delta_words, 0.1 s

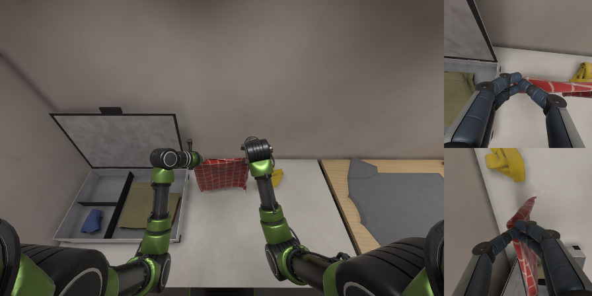R 125 659 446, 0 99 17, -8 17 -98, 0, tips 0 -6 146, 12 4 148, -12 5 148. L -124 660 441, 1 85 53, 100 -1 0, 0, tips 0 9 146, 12 -3 146, -12 -3 146. Base. Head 0 52. Camera 1012, 0 79 62, 100 0 0

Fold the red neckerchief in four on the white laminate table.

R right 2 down 12 cw 1t500515493i500488494m500487494 L left 2 down 12 tipaway 0t500486493i500510495m500508496 B500500500
